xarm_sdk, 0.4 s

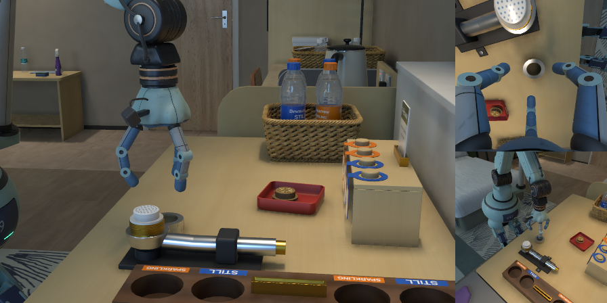R 441 -47 899, 1 -1 -100, -85 52 -1, 79, tips 0 -48 146, 41 24 146, -41 24 147. Base. Camera 857 -861 1179, -34 91 -25, 94 35 -1
arm.set_servo_cartesian([441.5, -47.1, 899.3, -179.2, -0.1, -121.7])
arm.set_gripper_position(474)
arm.move_thumb(0.0, -47.7, 146.2)
arm.move_index(41.4, 23.6, 146.2)
arm.move_middle(-41.0, 23.9, 146.7)
base.move(0.0, 0.0, 0.0)

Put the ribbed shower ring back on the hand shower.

arm.set_servo_cartesian([437.5, -29.2, 843.2, -179.6, 0.1, -121.7])
arm.set_gripper_position(478)
arm.move_thumb(0.0, -48.3, 146.1)
arm.move_index(41.7, 24.0, 146.1)
arm.move_middle(-41.8, 24.5, 146.3)
base.move(-0.2, 0.0, 0.0)
